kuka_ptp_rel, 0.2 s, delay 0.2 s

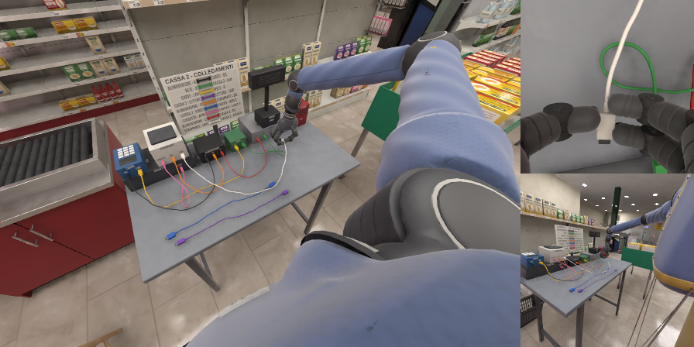R joints 98 69 -121 89 -60 4 38, 724 -654 55, 9 6 -99, 30 95 8, 8, tips 0 -18 158, 15 10 159, -15 16 160. Torso joints 852. Base. Head -36 50. Camera 118 -56 783, 52 -38 -77, -59 -81 0

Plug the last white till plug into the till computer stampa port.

PTP_REL {A1 -0.65, A2 -2.41, A3 -0.54, A4 -3.82, A5 1.11, A6 2.46, A7 -3.11}
GRIP(0.0)
SET_torso({t1 -0.9})
